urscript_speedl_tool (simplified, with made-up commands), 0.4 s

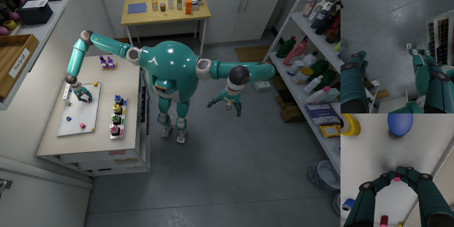R -715 1001 754, 1 100 -5, 93 1 38, 5, tips 0 -12 146, 12 6 145, -12 14 148. L 234 680 432, 0 100 0, -95 -1 32, 126, tips 0 75 145, 12 -74 147, -12 -74 147. Base. Camera 1874, -4 85 52, 100 5 0

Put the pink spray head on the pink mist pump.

right: speedl(in_tool([0.000, 0.000, 0.000, 0.00, 0.00, 0.00]), a=5)
right: rq_move(215)
right: set_thumb([0.000, -0.024, 0.001])
right: set_index([0.000, 0.026, 0.002])
right: set_middle([0.000, 0.022, 0.001])
left: speedl(in_tool([0.000, 0.000, 0.000, 0.00, 0.00, 0.00]), a=5)
left: rq_move(0)
left: set_thumb([0.000, 0.000, 0.000])
left: set_index([0.000, 0.000, 0.000])
left: set_middle([0.000, 0.000, 0.000])
set_base([0.000, 0.000, 0.000])
